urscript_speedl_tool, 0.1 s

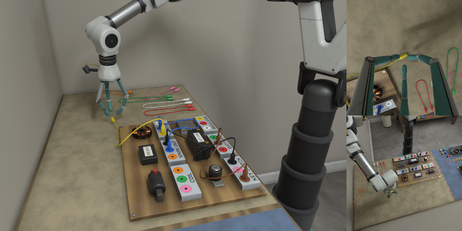R -241 440 931, -6 99 13, 55 -8 83, 28, tips 0 -22 200, 15 8 200, -19 12 199. Base. Camera 474, 0 44 90, 100 0 0

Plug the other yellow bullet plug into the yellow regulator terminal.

speedl(in_tool([-0.005, -0.004, 0.059, 0.01, 0.00, -0.04]), a=5)
rq_move(214)
set_thumb([0.000, 0.000, 0.000])
set_index([0.000, 0.000, 0.000])
set_middle([0.000, 0.000, 0.000])
set_base([0.000, 0.000, 0.00])
